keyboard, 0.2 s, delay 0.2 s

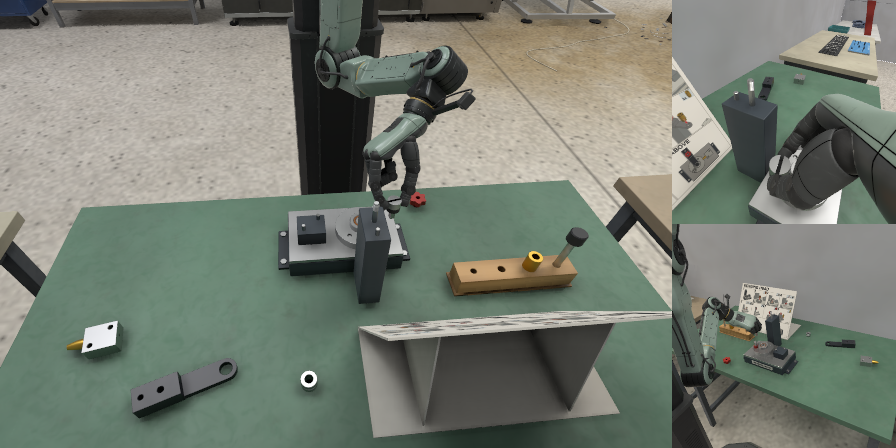R 122 510 538, 11 86 -50, -97 -2 -25, 10, tips 20 36 148, 21 77 150, 9 54 76, -13 52 67. Base. Camera 677, 1 73 68, 100 -2 0

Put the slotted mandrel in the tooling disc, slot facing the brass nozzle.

> a17 f8 w5 e4 x10
